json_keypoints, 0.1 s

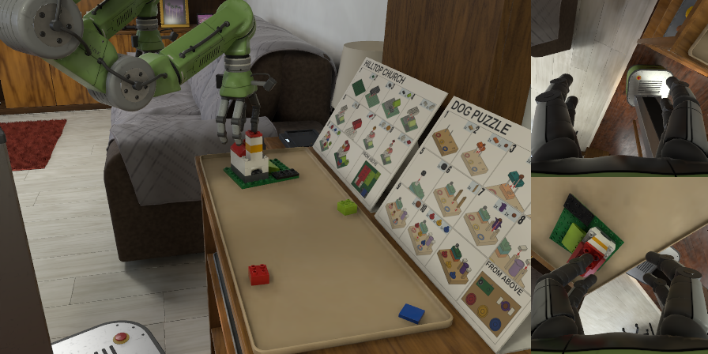R 426 -111 146, 1 0 -100, -83 -56 -1, 73, tips 18 -45 146, 18 45 146, -18 45 147, -18 -44 147. L 392 321 190, 0 0 -100, 0 -100 0, 126, tips 18 74 147, 18 -74 147, -18 -74 147, -18 74 147. Base. Camera -147 -1058 523, 52 75 -41, 83 -56 0
{"right": {"points": [424.8, -111.7, 266.0, 464.5, -85.3, 146.4, 387.4, -137.7, 145.5], "thumb": [18.1, -44.5, 145.7], "index": [18.4, 44.7, 146.5], "middle": [-18.4, 44.9, 146.7], "ring": [-18.4, -44.5, 146.7]}, "left": {"points": [391.9, 320.9, 309.6, 391.8, 247.9, 189.6, 391.9, 394.0, 189.7], "thumb": [18.4, 74.0, 146.6], "index": [18.4, -74.1, 146.5], "middle": [-18.4, -74.1, 146.5], "ring": [-18.4, 74.1, 146.5]}, "base": [0.0, 0.0, 0.000]}

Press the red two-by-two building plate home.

{"right": {"points": [422.8, -112.4, 255.7, 461.5, -86.2, 135.7, 384.4, -138.6, 135.6], "thumb": [18.2, -45.0, 146.1], "index": [18.4, 44.6, 146.6], "middle": [-18.4, 44.8, 146.7], "ring": [-18.4, -44.5, 146.1]}, "left": {"points": [392.1, 320.8, 309.6, 392.0, 247.9, 189.6, 392.1, 394.0, 189.7]}, "base": [-0.1, 0.0, 0.000]}
